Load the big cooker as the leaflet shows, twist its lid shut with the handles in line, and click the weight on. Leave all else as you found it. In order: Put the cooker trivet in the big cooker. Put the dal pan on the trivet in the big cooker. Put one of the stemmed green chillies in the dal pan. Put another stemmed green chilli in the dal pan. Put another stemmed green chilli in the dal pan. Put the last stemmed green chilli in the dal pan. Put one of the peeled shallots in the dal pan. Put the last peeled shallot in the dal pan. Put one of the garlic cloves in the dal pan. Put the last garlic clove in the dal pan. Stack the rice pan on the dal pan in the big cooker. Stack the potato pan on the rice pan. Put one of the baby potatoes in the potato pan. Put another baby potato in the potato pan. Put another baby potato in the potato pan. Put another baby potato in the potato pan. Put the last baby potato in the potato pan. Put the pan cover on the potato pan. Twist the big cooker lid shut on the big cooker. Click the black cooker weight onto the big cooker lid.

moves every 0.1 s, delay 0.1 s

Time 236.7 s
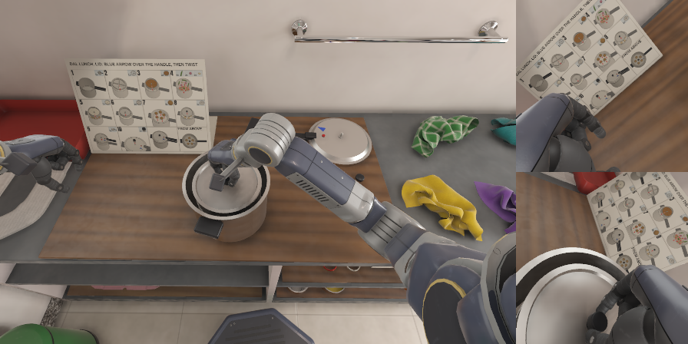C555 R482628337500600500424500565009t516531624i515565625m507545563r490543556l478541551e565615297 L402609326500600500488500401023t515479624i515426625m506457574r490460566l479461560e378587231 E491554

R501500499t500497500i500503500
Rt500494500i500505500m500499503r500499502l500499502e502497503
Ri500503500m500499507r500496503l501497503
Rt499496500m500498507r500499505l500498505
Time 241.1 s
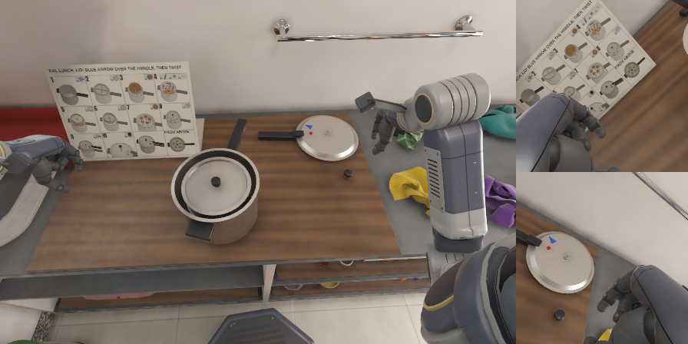C555 R570609350500600500520500598019t515523624i515571626m506544574r490540566l478539559e589615281 L402609326500600500488500401023t515479624i515426625m506457574r490460566l479461560e378587228 E492554

B500500434
B500500429
B500500428
B500500430
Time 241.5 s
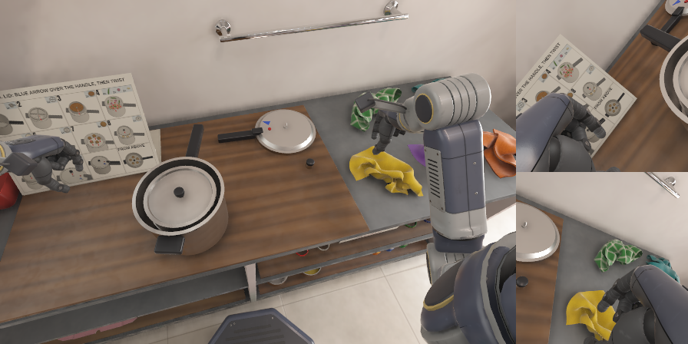C555 R570609350500600500520500598019t515523624i515571626m506544574r490540566l478539559e588615281 L402609326500600500488500401023t515479624i515426625m506457574r490460566l479461560e378587227 E492554

B500500436
B499500444
B499500456
B500500470
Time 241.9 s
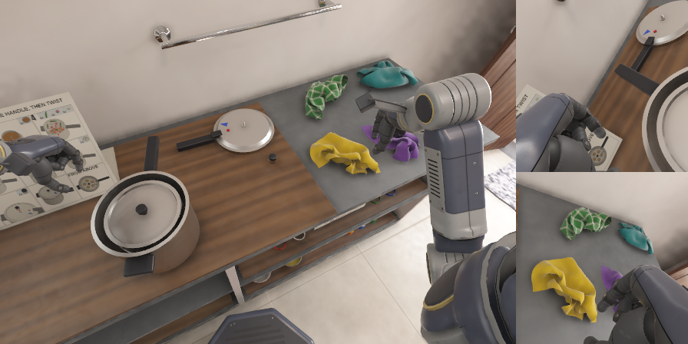C555 R570609350500600500520500598019t515523624i515571626m506544574r490540566l478539559e589615280 L402609326500600500488500401023t515479624i515426625m506457574r490460566l479461560e378587228 E491554

B501500485
hold
hold
hold
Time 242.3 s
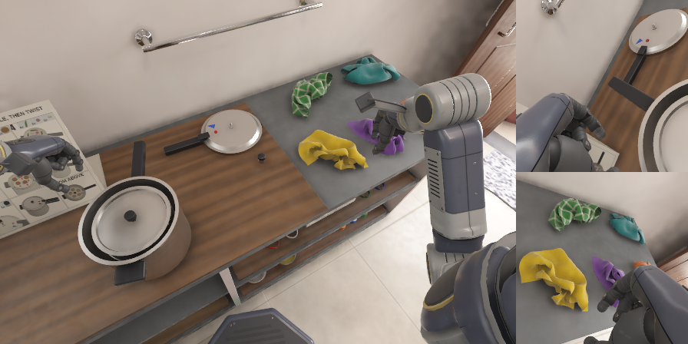C555 R570609350500600500520500598019t515523624i515571626m506544574r490540566l478539559e590615279 L402609326500600500488500401023t515479624i515426625m506457574r490460566l479461560e378587231 E491554

hold
hold
hold
hold
E503500
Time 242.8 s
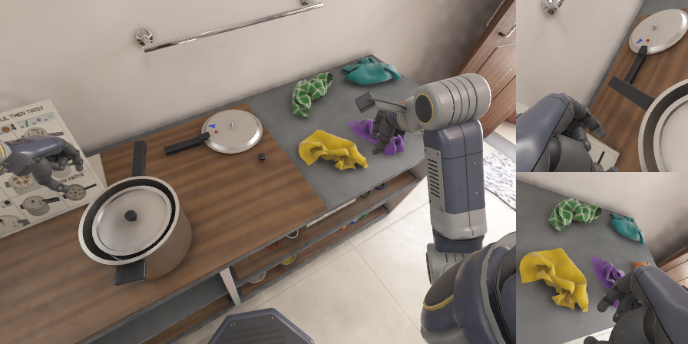C555 R570609350500600500520500598019t515523624i515571626m506544574r490540566l478539559e590615279 L402609326500600500488500401023t515479624i515426625m506457574r490460566l479461560e378587231 E491554

E520500
E548500
E571500
E574500
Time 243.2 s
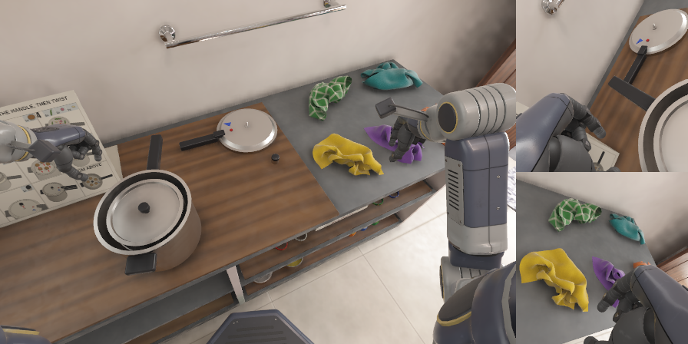C555 R583609341500600500531500595019t515523624i515571626m506544574r490540566l478539559e594615268 L413609336500600500477500403023t515479624i515426625m506457574r490460566l479461560e379587245 E498554

E555500
hold
hold
hold
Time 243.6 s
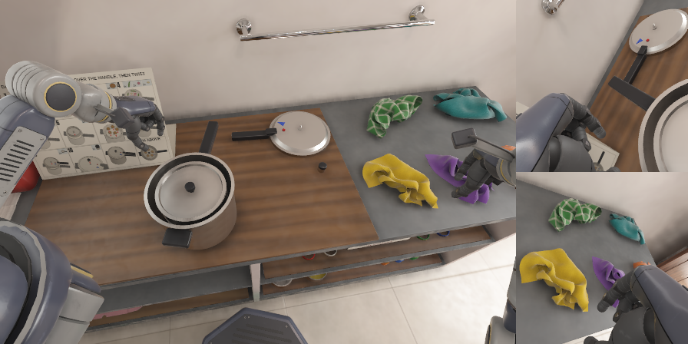C555 R605609320500600500552500585019t515523624i515571626m506544574r490540566l478539559e600615246 L439609353500600500455500411023t515479624i515426625m506457574r490460566l479461560e385587272 E511554

hold
hold
hold
L508502506499498498500t500503500i500498500
L517504514499496497500
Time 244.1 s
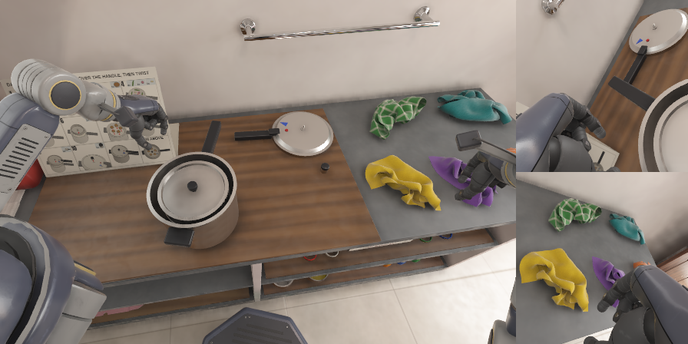C555 R606609319500600500553500585019t515523624i515571626m506544574r490540566l478539559e600615246 L440609354500600500455500411023t515479624i515426625m506457574r490460566l479461560e385587273 E512554

L525507521498494495500
L531509526497493494500
L535511530497492493500e518502535
L537512532498491492500e521503534
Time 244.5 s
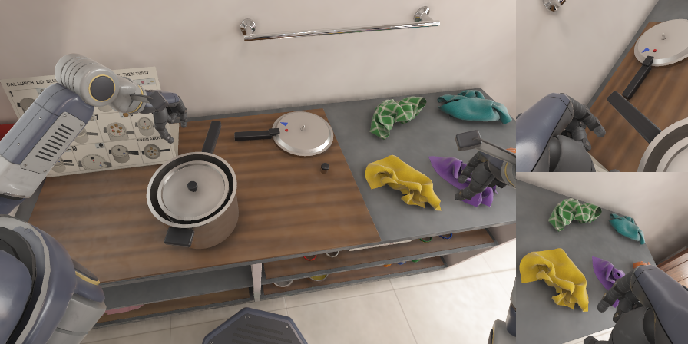C555 R606609319500600500553500585019t515523624i515571626m506544574r490540566l478539559e600615245 L452612364508600496463499407026t515482624i515425625m506457574r490460566l479461560e389588284 E512554

L537514532499491492500e524506532
L537516531499491492500e526508530
L536518531499491492500e527508527
L536520531499491492500e529508524
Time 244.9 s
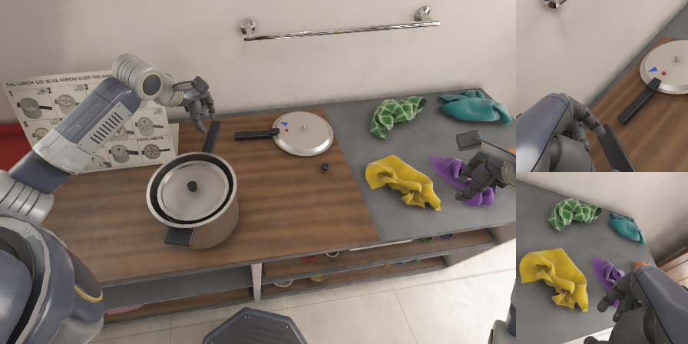C555 R606609319500600500553500585019t515523624i515571626m506544574r490540566l478539559e600615245 L469619378521598494476499403027t515482624i515425625m506457574r490460566l479461560e399590298 E512554

L535522530499491492500e531509522
L534524530500491492500e531509519
L533526529500491492500e532509517
L533527528500492492500e533508516
